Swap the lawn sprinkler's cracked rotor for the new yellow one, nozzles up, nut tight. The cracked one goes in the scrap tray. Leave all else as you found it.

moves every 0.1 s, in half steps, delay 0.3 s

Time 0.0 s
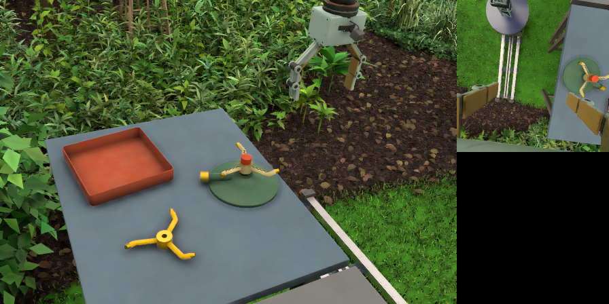C536 R576650537500600500410500457176e645481492

hold
B503500502
B511500507
B523500513
B535500520
B546499525
B554498530
B559497534
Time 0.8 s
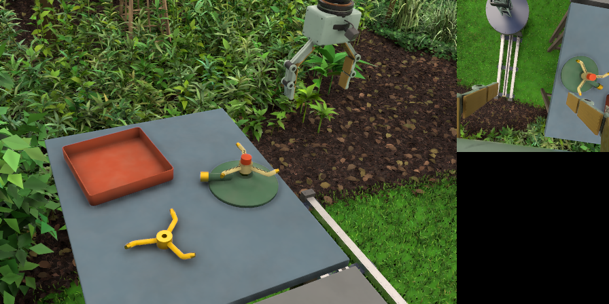C536 R570650538500600500411500455176e642481494

B563495536
B564493537
B563492536
B559491535
B554490532
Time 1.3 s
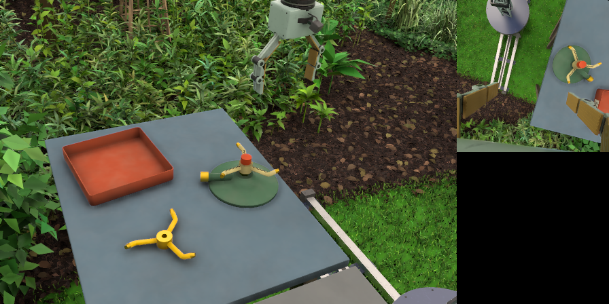C536 R547650546500600500417500445176e624481510

B546490527
B536492521
B526494515
B514496509
hold
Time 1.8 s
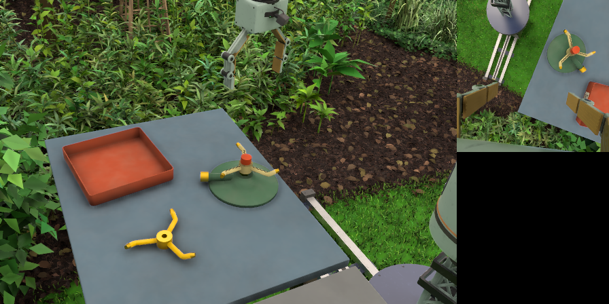C536 R526651552501600500424501436176e606481525

hold
hold
hold
hold
R500502474500530500460
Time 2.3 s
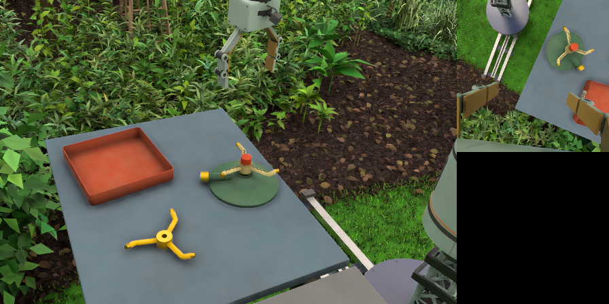C536 R523650553500600500425500434176e601481529

R502502450500560500460
R502502430500572500460
R501502426500572500460
R501504422500572500460
R501504422498570500460
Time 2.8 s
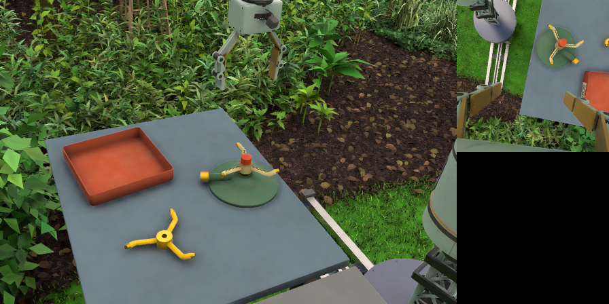C536 R523651546500600500410500457157e601480526

R501502422498570500460
R499502422498570500460
R501502420498570500460
R503504421496570500472
R501508424496572500500
